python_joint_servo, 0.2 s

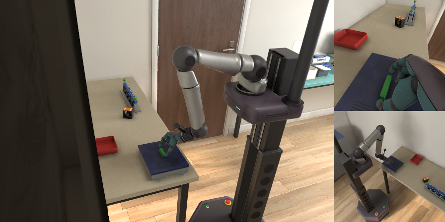R joints -6 77 5 117 51 -61 58, 450 -49 931, 55 4 -83, 8 -100 0, 46, tips 15 5 124, 15 88 125, 7 44 74, -10 41 63, -21 39 58. Torso joints 939. Base. Camera 763 1017 1801, -25 -83 -50, -96 27 3
arm.servo_j([-0.103, 1.340, 0.085, 2.044, 0.883, -1.056, 1.016])
arm.gripper.move(0.046)
arm.move_thumb(0.015, 0.005, 0.124)
arm.move_index(0.015, 0.088, 0.125)
arm.move_middle(0.007, 0.044, 0.074)
arm.move_ring(-0.010, 0.041, 0.063)
arm.move_little(-0.021, 0.039, 0.058)
torso.move(0.939)
base.move(0.000, 0.000, 0.000)

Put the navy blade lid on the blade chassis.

arm.servo_j([-0.100, 1.220, 0.095, 2.163, 0.897, -1.058, 1.013])
arm.gripper.move(0.047)
arm.move_index(0.015, 0.089, 0.125)
arm.move_ring(-0.010, 0.041, 0.065)
arm.move_little(-0.021, 0.038, 0.059)
